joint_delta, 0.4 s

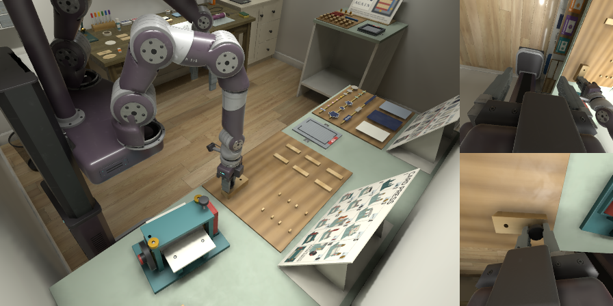R joints 31 24 66 89 160 0 -117, 284 -326 896, 0 0 -100, -96 -27 0, 28. L joints -33 19 28 83 0 50 33, 413 -42 1147, 0 0 -100, 0 -100 0, 94. Torso joints 860. Base. Camera -198 -769 1679, 53 49 -69, 71 -70 5

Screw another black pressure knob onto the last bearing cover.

R499486320695494499508490 L501500517490500494499500 T506 B500500500
